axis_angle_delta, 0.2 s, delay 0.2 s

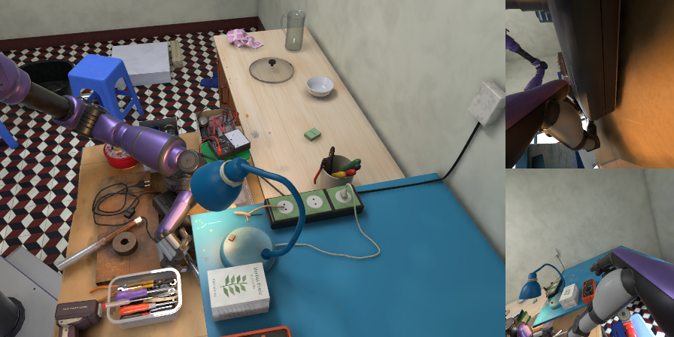R 781 -9 422, -20 87 -45, 94 30 17, 168, tips 26 -19 216, 37 182 218, 7 183 219, -22 184 213, -49 181 180. L 640 454 19, 78 -33 -54, 40 92 2, 4, tips 29 -61 195, 31 -102 197, 11 -79 109, -18 -76 98, -39 -73 89. Camera 1103 37 1142, -35 58 -74, 85 53 2

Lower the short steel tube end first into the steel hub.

right position: 0.0 0.0 0.0; thumb: 0.0 0.0 0.0
left position: -2.8 -1.3 1.8; rotation: 0.59 0.76 -0.27 11.2; gripper: 0.0; thumb: 0.1 -0.9 -0.3; index: 0.1 0.8 -0.4; middle: 0.0 0.0 0.0; ring: 0.0 -0.1 0.0; little: 0.1 0.0 0.0
